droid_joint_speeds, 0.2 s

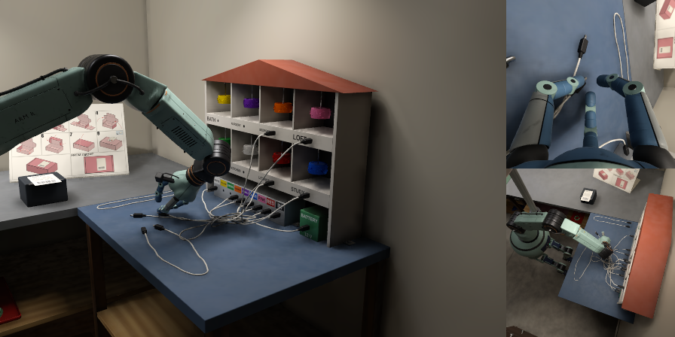R joints 1 50 73 -134 -78 103, 508 166 36, -30 70 -65, 67 64 38, 23, tips 0 -19 147, 17 10 147, -17 10 146. Torso joints 208. Base. Camera -17 -975 454, 58 78 -24, 80 -59 1

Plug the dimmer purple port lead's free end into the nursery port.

[-0.06, 0.01, 0.09, 0.04, 0.11, -0.04, 0.84, 0.000, 0.000, 0.000, 0.000, 0.000, 0.000, 0.000, 0.000, 0.000, 0.000, 0.000, 0.000, 0.00]
